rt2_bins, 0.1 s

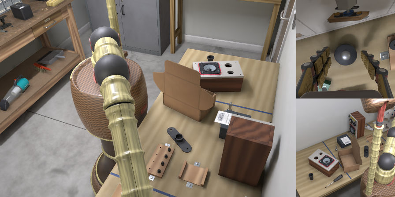R 526 -649 43, -1 0 -100, -22 -98 0, 70. Base. Camera 692 -876 935, -35 66 -66, 91 41 -7

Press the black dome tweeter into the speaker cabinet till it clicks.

0 128 128 128 128 128 128 197 128 128 128
